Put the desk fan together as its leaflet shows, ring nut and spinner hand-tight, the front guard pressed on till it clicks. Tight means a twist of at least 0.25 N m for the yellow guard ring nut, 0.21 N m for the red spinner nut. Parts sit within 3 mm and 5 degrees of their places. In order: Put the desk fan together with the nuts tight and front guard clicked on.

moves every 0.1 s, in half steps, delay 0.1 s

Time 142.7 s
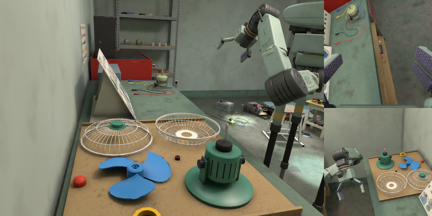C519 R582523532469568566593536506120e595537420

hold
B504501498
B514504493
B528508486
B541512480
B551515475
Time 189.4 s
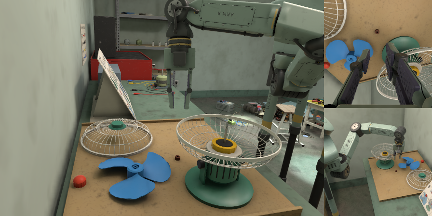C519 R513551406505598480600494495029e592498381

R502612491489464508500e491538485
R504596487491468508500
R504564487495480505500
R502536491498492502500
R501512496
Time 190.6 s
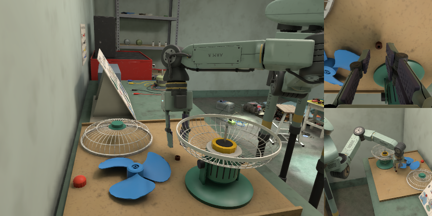C519 R514578403507596473597500523029e588510376

R503530493500500500471
R501518496
hold
R500502500
R500502500
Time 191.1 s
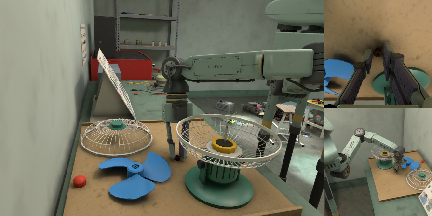C519 R514586402507596473597500523016e589514375

hold
hold
hold
R500484502
R499460506
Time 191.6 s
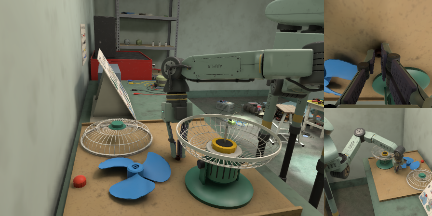C519 R514585402506596473597500523010e588514375

R497426515500502500500
R497426515
R498462509500502500500
hold
R500502500
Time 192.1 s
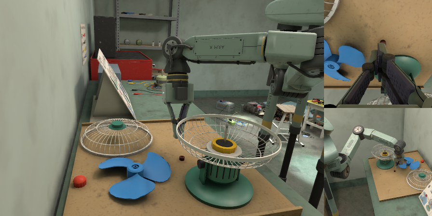C519 R513572405506596473598500522000e589507378

hold
R500500500500500500529
R500504500500490500500
R498506502500476500500
R497510505500458500500
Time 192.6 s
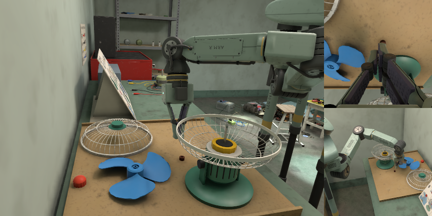C519 R513572404507596473597500524003e589507378

R494516503500442500500
R498518502500450500500
R502518498500468500500
R502510498500486500500
R500504500
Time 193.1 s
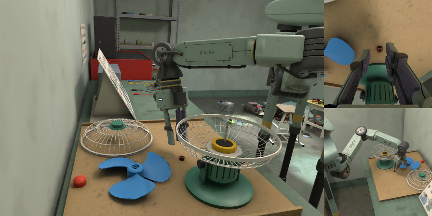C519 R513576405517596478580500560029e584508379

hold
hold
R512506490
R523516480
R520532478
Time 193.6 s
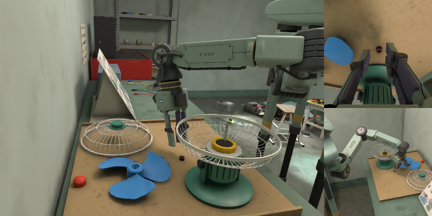C519 R514577404517596478579500562029e584508379

R514542485
R507534493
R505520495500500500481
R502508498
R500504498
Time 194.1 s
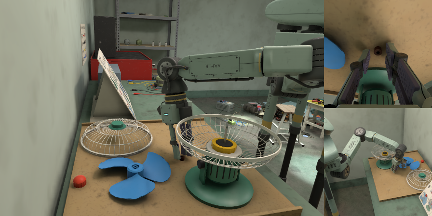C519 R517585401517596479579500561029e588512376

R500502498
R500502500
R500502500
R498502502
R492502512
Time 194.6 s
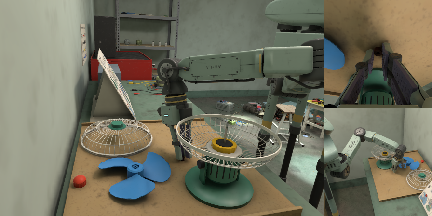C519 R517586400517596478579500561015e588512376

R486502521
R479500528
R477500531
R480500526
R486500521
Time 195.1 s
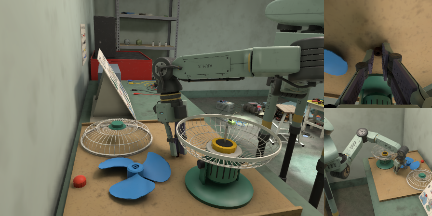C519 R513586406517596478579500562015e582513378

R492500512
hold
hold
R500500500500500500510
R500502500502500502500
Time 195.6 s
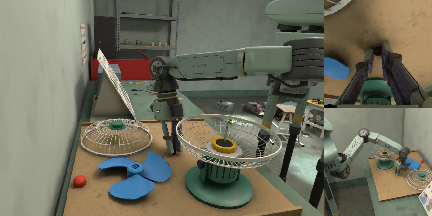C519 R511586409517596478579500561015e579513380

R500504500512500510500
R500504500524500518500
R502504498528500521500
R502502498526500522500
R500500500517498513500
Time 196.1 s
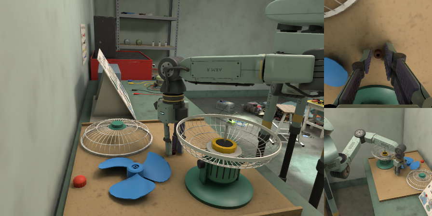C519 R511587409504600495579500562025e588517374

R500500500507500505500
hold
R500500500500500500475
R500500500
R500502500
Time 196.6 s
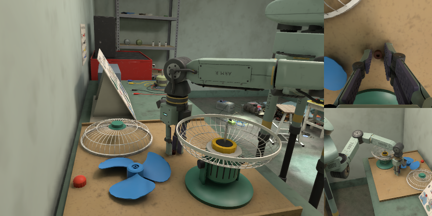C519 R511586409500600500579500562020e594520372

hold
hold
hold
hold
hold
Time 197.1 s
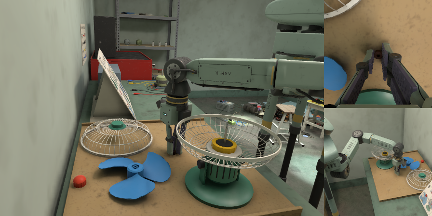C519 R511587409500600500579500562013e594520372

R500504500
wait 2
R500484500
R500458500
R500422500500504500500
R502394498500510500500
R506382491500518500500
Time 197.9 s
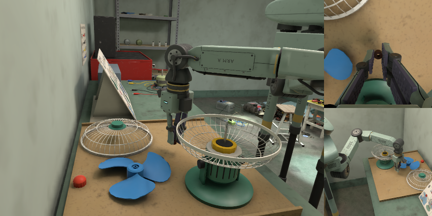C519 R511574409500600500580500560013e594516373

R514384479500524498500
R528386462500528498500
R539398446500528498500
R552418427500528498500
R562440415500526498500
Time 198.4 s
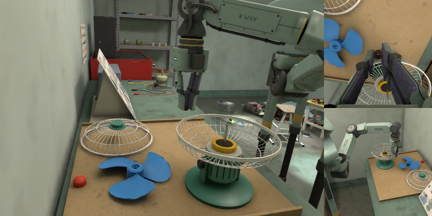C519 R518544399500600500592501539013e602505375

R568464406500526500500
R571484401500526500500
R564506415500522498500e561520491
R547518436500518498500e553500500
R527522460500512498500e535494504
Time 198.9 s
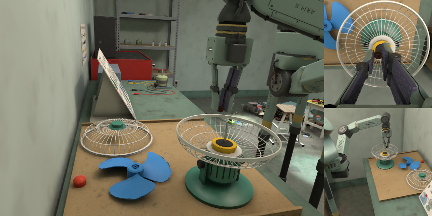C519 R536539376500600500598500518013e620508372

R511520484
R503514495
hold
R500500500
hold
hold
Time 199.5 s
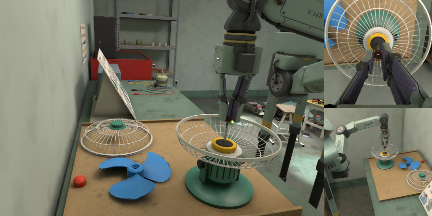C519 R538542372500600500599500514013e625508372

R500506500
R502510500
R502514500
R500516500
R500530500
R500544500
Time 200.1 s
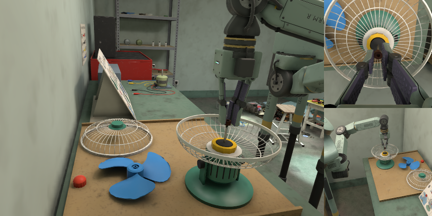C519 R538545372500600500599500514013e625509372

R500548500
R500542500
R500528500
R500518500
hold
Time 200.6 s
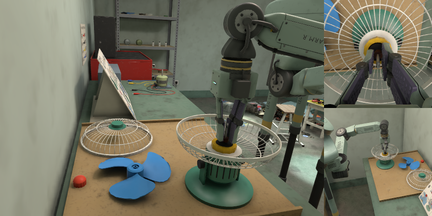C519 R538556372500600500599500514013e626514370

hold
R500502500500500500515
hold
hold
hold
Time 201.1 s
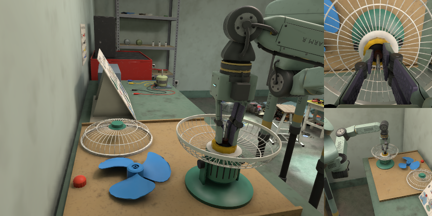C519 R538557372500600500599500514020e627515370

hold
hold
R500496500500498500500
R500480500500484500500
R500458500500468500500
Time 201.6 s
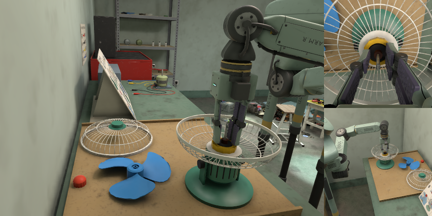C519 R538556372500600500599500516029e627515370

R500434500498450500500
R496422503496440503525
R484434513495444505500
R468456524494446509500
R438480540490436514500e463476509
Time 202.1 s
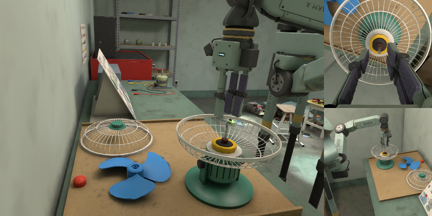C519 R536539374498600497580504560037e625503374

R412496553490420520500e437498500
R398518554491412526500e424516494
R395538546491406530500e419528493
R400558531496408533500e428532495
R407574515499410539500e435548492
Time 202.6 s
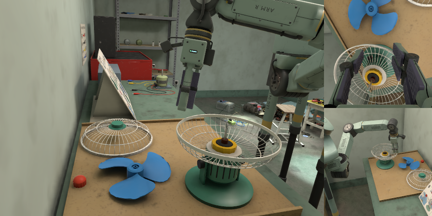C519 R511543386485597481512521597054e608503375

R418588499502410542500e449556489
R428598487504412544500
R447594477504422542500
R461584475505434540500
R478560478505460526500
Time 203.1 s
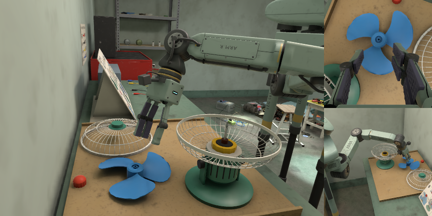C519 R492567384471589465434508575054e595515373

R489534486502484512500
hold
R502504498
R502502498500500500500
hold
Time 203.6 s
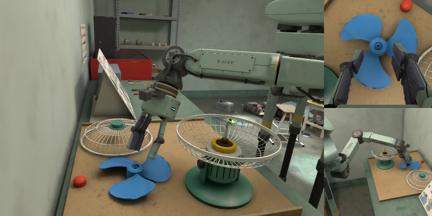C519 R490573382468587463425500566054e594520372

R500500500
hold
R495510497
R486532490500502500500
R483542485
R485538486500502500500
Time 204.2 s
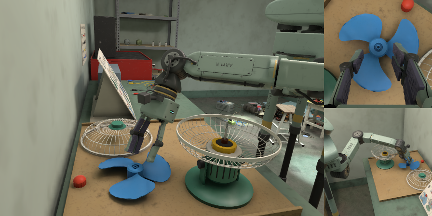C519 R489576381468587463425500566054e593522372

R492524489500502502475
R497512494
R500504498
hold
R500502500
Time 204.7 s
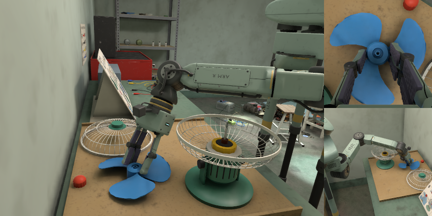C519 R486582378467587464426500567042e592525371

R500502498
hold
hold
R496482501
R492458499
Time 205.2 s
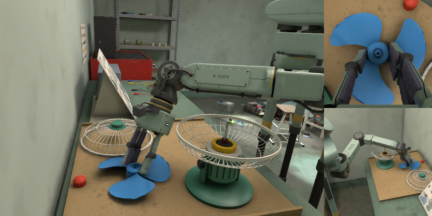C519 R486582378467587463426499567042e592525371

R484426501
R476402502
R474386503
R478384502
R494392501
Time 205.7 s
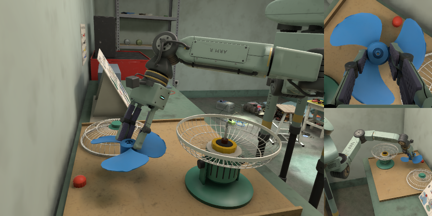C519 R482561379467587464426500567042e588516375

R518408499
R552424494
R580436491
R602450489
R616466489e602496481
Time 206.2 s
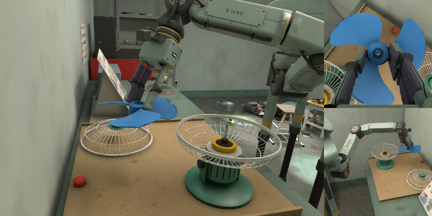C519 R490537378466587463426499567042e596505376

R622482488
R620494488
R624502487
R622508488
R600516490
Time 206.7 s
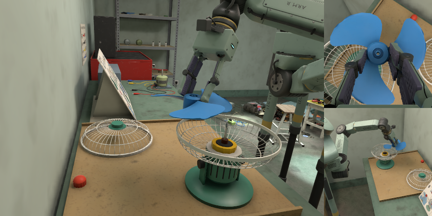C519 R523532375466586463426499567042e626506373

R574522492
R544524496
R520520498
R504512499
hold
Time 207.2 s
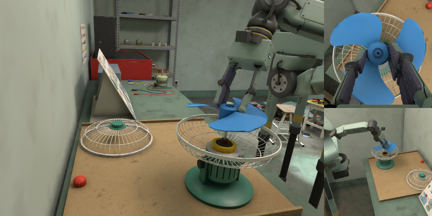C519 R540537374466587463426500567042e643512374

hold
hold
R500504502
R500506502
R500506502
R500506500
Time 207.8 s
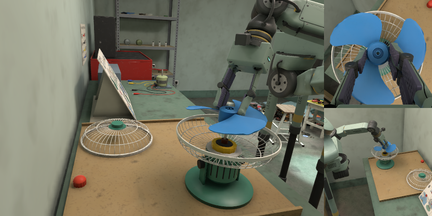C519 R540538374467587463426500567042e644513374

R500508500
R500510500
R500508502
hold
hold
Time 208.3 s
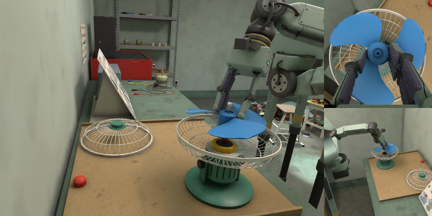C519 R540540374467587463426500567042e644514374

R500526500
R500550500
R500546500
R500526502
R502512502
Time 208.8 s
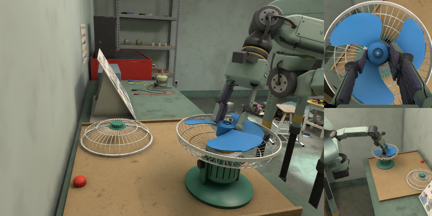C519 R540548374467587463426500567042e645517373

hold
hold
R500502502500500500512
hold
hold
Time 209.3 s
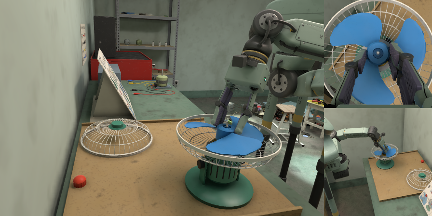C519 R540549374466587463426500567042e645518373

hold
hold
hold
hold
hold
Re505492503
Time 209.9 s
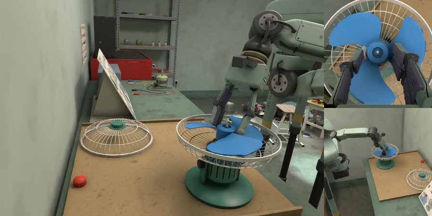C519 R540550374466587463426500567054e645518373

Re510468512
Re516448521
Re519442527
Re513454524
hold
